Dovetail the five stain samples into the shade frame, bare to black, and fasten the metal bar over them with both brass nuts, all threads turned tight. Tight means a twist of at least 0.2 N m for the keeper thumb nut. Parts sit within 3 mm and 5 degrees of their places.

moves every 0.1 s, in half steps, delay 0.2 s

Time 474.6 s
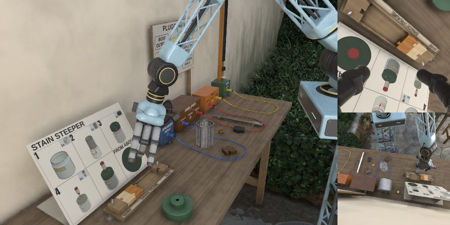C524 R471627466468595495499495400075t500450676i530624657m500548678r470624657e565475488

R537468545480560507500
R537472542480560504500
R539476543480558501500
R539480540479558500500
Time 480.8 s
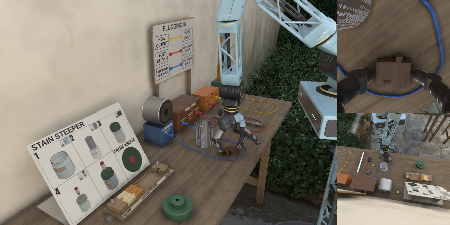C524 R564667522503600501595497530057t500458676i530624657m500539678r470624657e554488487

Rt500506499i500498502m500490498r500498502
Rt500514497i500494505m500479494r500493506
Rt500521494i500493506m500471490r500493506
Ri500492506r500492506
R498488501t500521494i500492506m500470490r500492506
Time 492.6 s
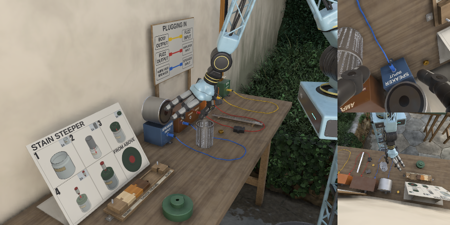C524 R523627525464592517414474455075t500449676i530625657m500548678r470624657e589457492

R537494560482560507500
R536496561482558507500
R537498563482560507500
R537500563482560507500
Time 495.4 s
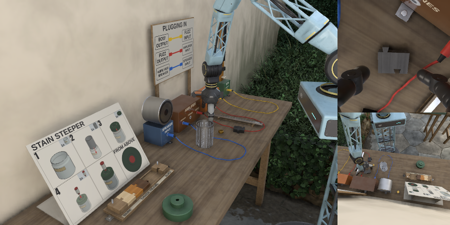C524 R550663591500600503508497600075t500449676i530625657m500548678r470625657e568489540

R497516500
R498508501
hold
hold
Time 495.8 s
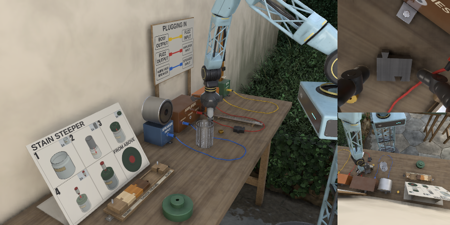C524 R550668590500600503508497600075t500449676i530625657m500548678r470624657e566493542

hold
Rt500502500m500498500
Rt500505500m500495500
hold
Rt500505500m500495500
Rt500505500m500495500
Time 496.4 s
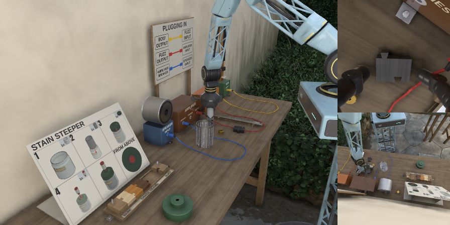C524 R550668591500600503508497600072t500451676i530625657m500546678r470624657e566493543

Rt500505500m500495500
Rt500505500m500495500
Rt500505500m500495500
Rt500505500m500495500
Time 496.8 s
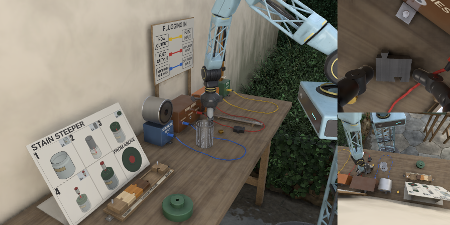C524 R550668591500600503508497600061t500456676i530625657m500541678r470624657e566493543

Rt500505500m500495500
Rt500503499i500499500m500495499
Rt500510498i500495504m500484496r500495505
Rt500517496i500493506m500473492r500493506
Rt500519495i500492506m500471491r500493506
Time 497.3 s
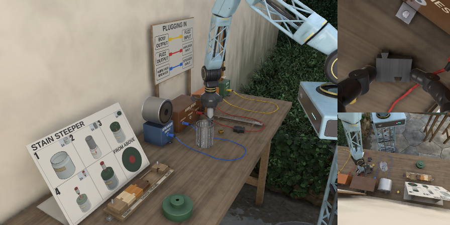C524 R550668591500600503508497600052t500461676i530623658m500536678r470624657e566493543

R502496499t500521494i500492506m500470490r500492506
R503480497i500492506r500492506
R506456492503498500500t500520495i500492505r500492506
R512424480504490502500i500492505r500492505
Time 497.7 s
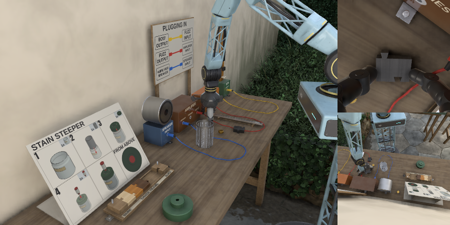C524 R550667591500600503508497600049t500462675i530614665m500534678r470615665e566493543

R517400465505480503500i500492505r500492505
R517396452508468506500i500492505r500493504e564406433
R512404440513456510500i500492504r500493504e566410426
R500416432516448510500i500492504e577416436
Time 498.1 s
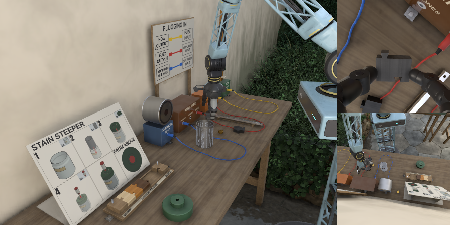C524 R553650586497600507498493600049t500462675i530604671m500534678r470605671e574480535

R491426424517444512500e588426458
R481442422520442512500i500496502r500497501
R472454422520442512500
R464466423519442507500
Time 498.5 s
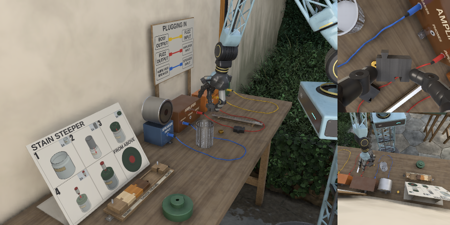C524 R551633571484597516461479590049t500462675i530596676m500534678r470600674e591462522

R463474427518442506500r500497501
R457482427517440502500
R455488431517440499500
R452492433515440496500
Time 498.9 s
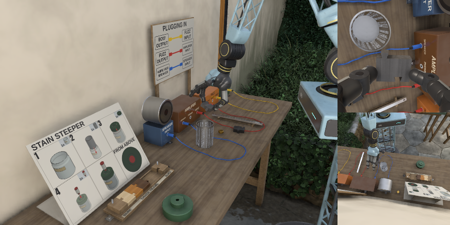C524 R544626555471593521429464561049t500462675i530595676m500534678r470596676e602455519

R453496435515440493500
R454500439516440494500
R454502439516440494500
R454504442518440493500
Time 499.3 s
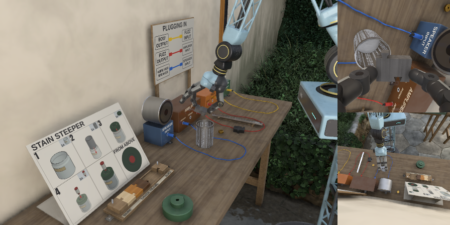C524 R533624541466592517409463519049t500462675i530595676m500534678r470595676e600454512

R453506443518440493500
R453508443519442495500
R457510445519442495500
R457510445519440495500
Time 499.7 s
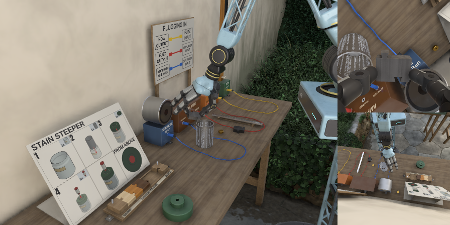C524 R523625528464592514409468472049t500462675i530595676m500534678r470595676e594456505

R455510446517440496500
R455512446519442497500
R456514448520442496500
R455516446520440496500
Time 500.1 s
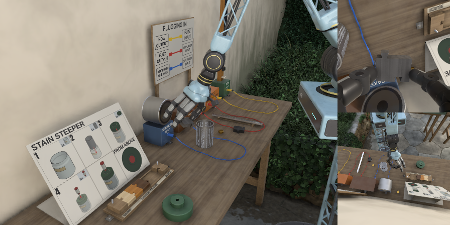C524 R514627518462592510427477436049t500462675i530595676m500534678r470595676e588458499

R454516448519442495500
R454516448518442490500
R455518446518442487500
R452520446516442484500
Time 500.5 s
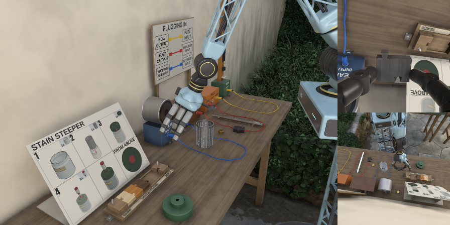C524 R503631506463593507466493406049t500462675i530595676m500534678r470595676e581463492

R452522446512442483500
R454522448510442481500e457538536
R452524446509442480500
R451526442508442478500
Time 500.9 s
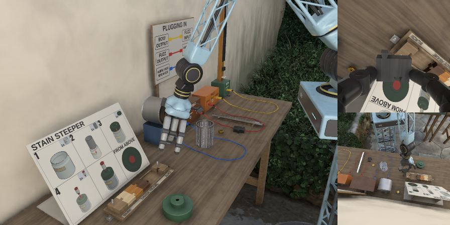C524 R493636494473596503509506401049t500462675i530595676m500535678r470595676e573469494

R448530444506442476500
R448536441504442476500
R446544436502444477500
R452550439500448482500
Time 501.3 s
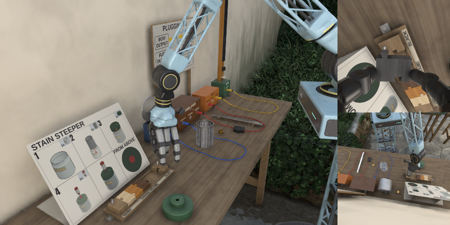C524 R483642482489599500552506415049t500462675i530595676m500535678r470595676e561480502

R461552447498456488500
R475546464498468494500
R486538480497478497500
R495524491500488500500
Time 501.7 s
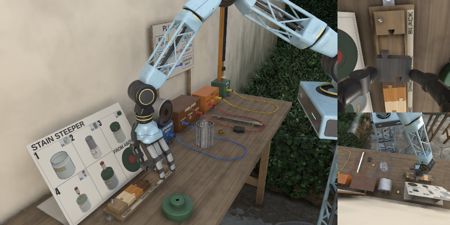C524 R474653470502600499579497439049t500462675i530595676m500535678r470595676e548499505

R499510498
hold
hold
R500504503499500498500
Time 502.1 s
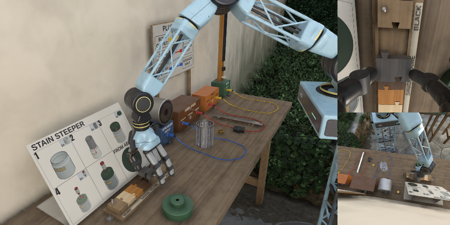C524 R472657468503600499584497445049t500462675i530595676m500535678r470595676e544506505

R500508503497500497500
R498512501
R500510500
R502506499
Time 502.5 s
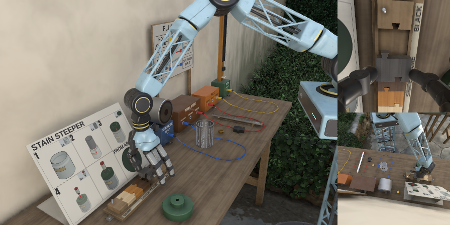C524 R472658469504600498583495445049t500462675i530595676m500534678r470595676e543507506

hold
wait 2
R500500500
R498502501
R498506501
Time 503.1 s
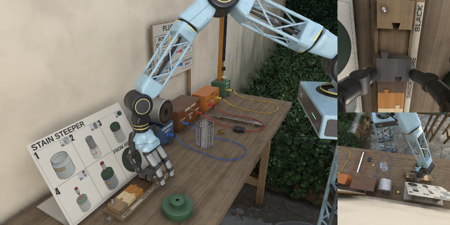C524 R472659469504600498583495445049t500462675i530595676m500535678r470595676e543508506

R500508500
R500508500
R500506500
R500506500
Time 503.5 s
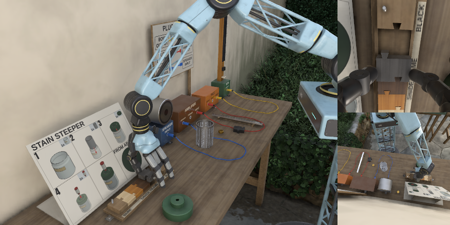C524 R472661469504600498583495445049t500462675i530595676m500535678r470595676e542509506

R500508500
R500508500
R500508500
R500508500
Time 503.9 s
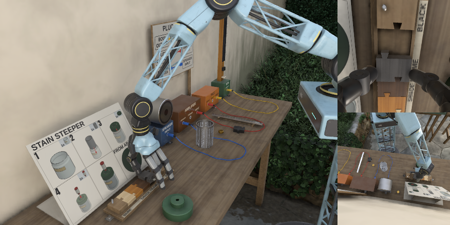C524 R472662469504600498583495445049t500462675i530595676m500535678r470595676e542510506

R500508500
R500508500
R500506500
hold
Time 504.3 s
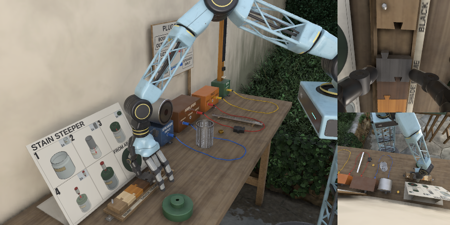C524 R472664469504600498583495445049t500462675i530595676m500535678r470595676e541511506

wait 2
R501502502t500510498m500484496
Rt500501500m500499500
R500500500t500499500m500501500
R500498500
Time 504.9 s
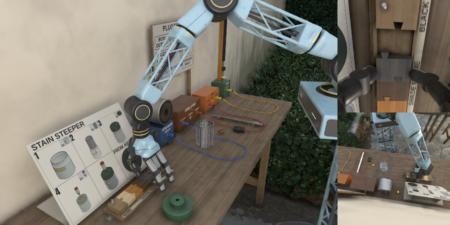C524 R472665469504600498583495445049t500462675i530595676m500535678r470595676e541512506

R502496499t500499500m500500499
R504492502t500499500m500500499
R510482512500504500500t500495500i500502499m500504500r500502499
R522470526500510503500t500491500i500515492m500509501r500515492
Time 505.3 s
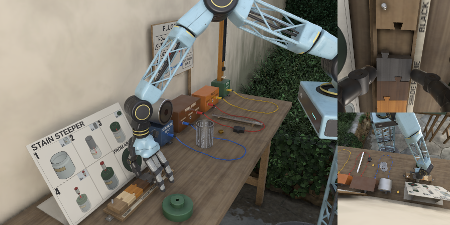C524 R472664469504600498583495445053t500460676i530595676m500537678r470595676e541511506

R537454547501520510500t500490500i500520489m500511501r500520489
R551444561503528516500i500520488r500519488
R558440569502532522500i500515489r500515489
R558446569501534526500i500510492r500510492
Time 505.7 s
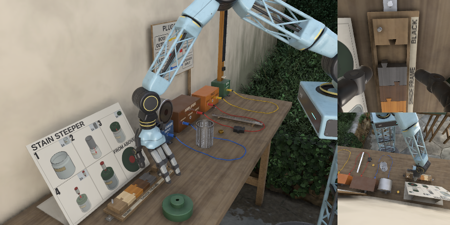C524 R478657476499600498577499436070t500452676i530611668m500546678r470611667e546503508

R555450569500536528500r500506495
R554454567500538528500i500505496r500503497
R552456569499540527500
R556456576495546525500
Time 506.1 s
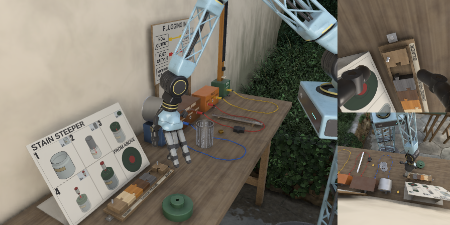C524 R490646491479598501557513419075t500450676i530623659m500548678r470623658e561481503

R561454585491552523500i500502498
R563454591488556517500
R564458592488558510500
R563466594485558504500i500503497
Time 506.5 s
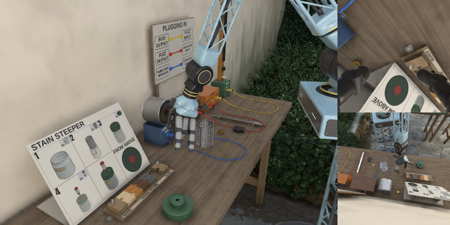C524 R502636507463593507521516404075t500450676i530623659m500548678r470624657e574468491

R561472592484558503500
R563478591483560504500
R563482588483560504500
R566490585484558506500
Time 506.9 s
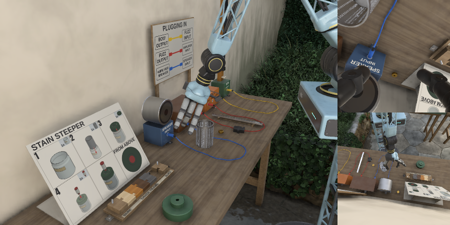C524 R514629524463592512483506402075t500450676i530623659m500548678r470624657e585460498

R566496585484558506500
R569506583484558506500
R572512580484560506500
R578522578484560503500
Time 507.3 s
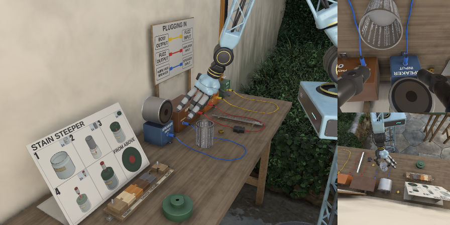C524 R530627545465592517438491422075t500450676i530623659m500548678r470624657e593457510

R579528572483558501500
R581538565481556495500
R586544559477556491500
R586552550476556486500
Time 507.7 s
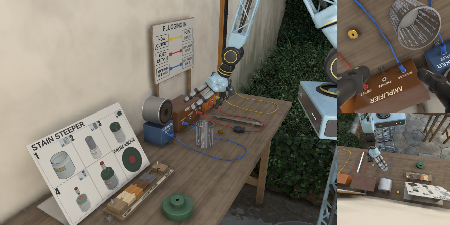C524 R547632561471594519411481458075t500450676i530623659m500548678r470624657e598458522

R590558545476554484500
R592564538476552484500
R594568528477550485500
R588564518484540487500
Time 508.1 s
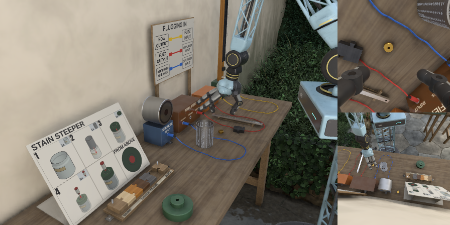C524 R566644570487598511401486501075t500450676i530623659m500548678r470624657e600463539

R573554509489530491500
R555542504493522495500
R539530504497514497500
R521518500499508498500
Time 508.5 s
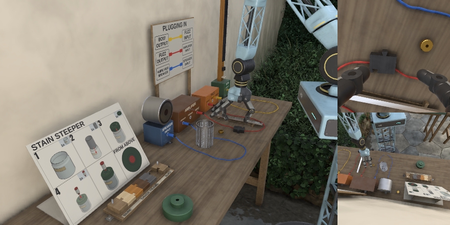C524 R584657573496600502405496529075t500450676i530623659m500548678r470624657e602473555

hold
hold
hold
R500508500
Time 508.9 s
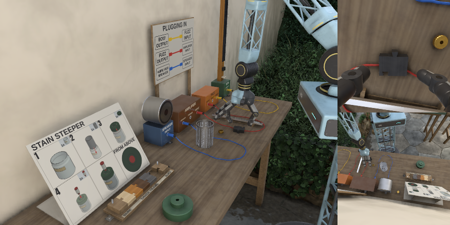C524 R588660573497600501406497535075t500450676i530623659m500548678r470624657e602476560

R500518500
R499524498500498500500
R497524500
R497522500
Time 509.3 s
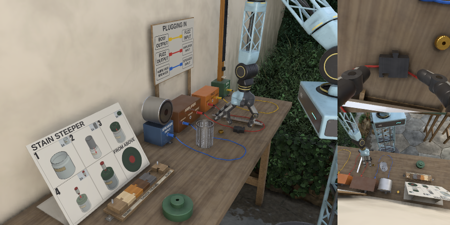C524 R588662573497600501406497534075t500450676i530623659m500548678r470624657e601478561

R499520498503500500500
R499516498
R500510497
R502506499
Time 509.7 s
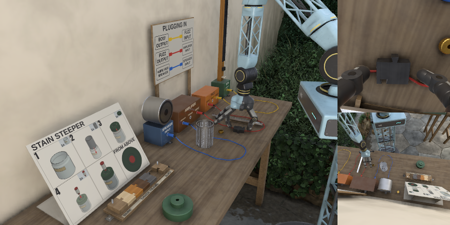C524 R587667573497600502406496533075t500450676i530623659m500548678r470624657e598482564

hold
hold
hold
Rt500504500i500502498m500496500
Rt500505500m500495500
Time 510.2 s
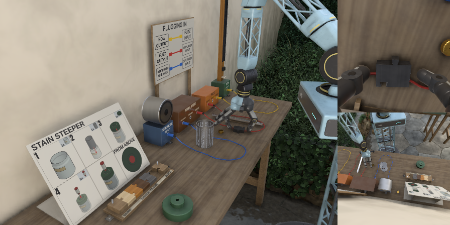C524 R587668573497600502406496533075t500450676i530623659m500548678r470624657e597483565

Rt500505500m500495500
Rt500505500m500495500
Rt500505500m500495500
Rt500505500m500495500
Rt500505500m500495500
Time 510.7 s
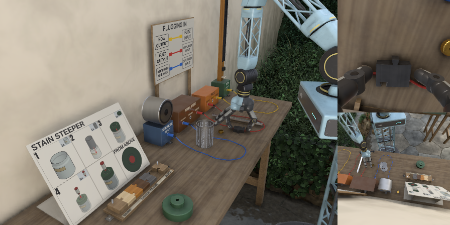C524 R587668573497600502406496533065t500454676i530622660m500543678r470624657e597483565

Rt500505500m500495500
Rt500505500m500494500
Rt500501500m500498500
Rt500507499i500501499m500488497r500497503
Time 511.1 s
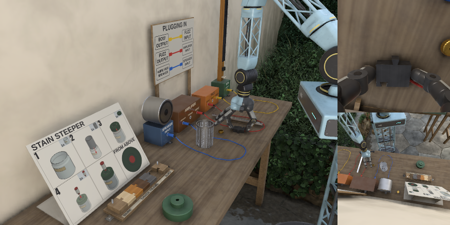C524 R587668573497600502406496533054t500460676i530622660m500537678r470624657e597483565

Rt500514496i500498502m500477493r500494505
Rt500520495i500494505m500470490r500493506
Ri500492506r500492506
R498488501500496500500t500520495i500492506m500470491r500492506
R494470502500492500500i500494505r500492506
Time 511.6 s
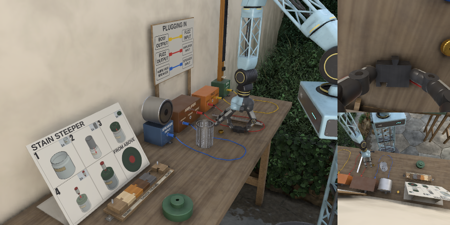C524 R587668573497600502406496533050t500462676i530619662m500535678r470619661e597483565

R481442503505484503500i500493504r500492505
R461414504511474507500i500496503r500492505
R440400500516466510500r500492505
R427404493522460513500r500492505
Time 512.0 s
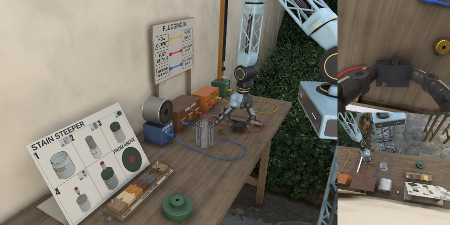C524 R585662574496600503404495527050t500462676i530609669m500535678r470610668e599478560

R418414485526454515500r500492504
R410424473526450515500
R409434459524448514500
R406446450523446512500r500497501
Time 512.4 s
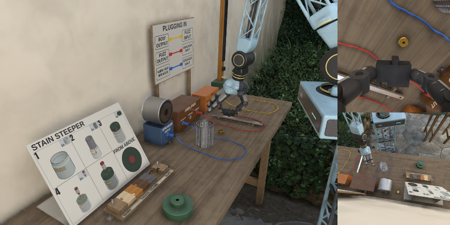C524 R570642573484597515401484497049t500462676i530607671m500535678r470600674e604463540

R407458442519442507500
R410468432516440500500
R414478428515440496500
R419488425513440494500
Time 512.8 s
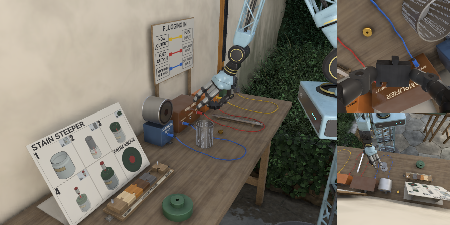C524 R550630563469593521413481455049t500462676i530608671m500535678r470595676e602456525

R425496422512442495500
R427502422513442497500
R432508419516440497500
R434512417516440497500
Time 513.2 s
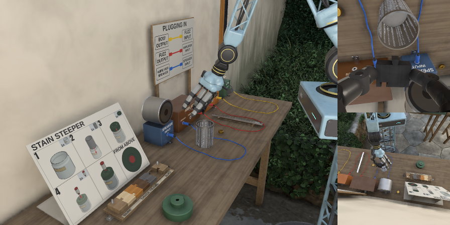C524 R532626548464592516440491420049t500462676i530608671m500535678r470595676e597456515

R438516416516442497500
R441520419514442498500
R441524417515440496500
R442528415514442491500
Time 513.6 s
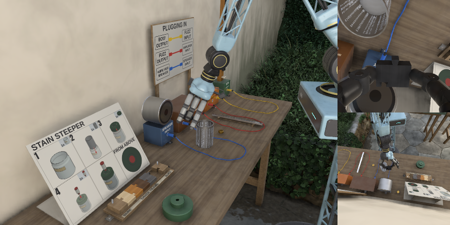C524 R518629531462592510481502402049t500462676i530608671m500535678r470595676e588459507

R444530417511444485500
R445532421509446480500e459542557
R444534424507448474500e452558577
R443538420506448469500e439574580
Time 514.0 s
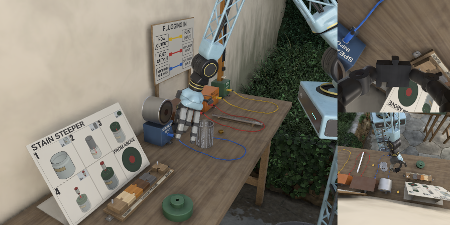C524 R505635512466594503524512404049t500462676i530608671m500535678r470595676e579465505

R439542418504448468500e427588556
R435550416503450469500e413594505
R439554418501456473500e413590468
R448552431500464482500e428580467
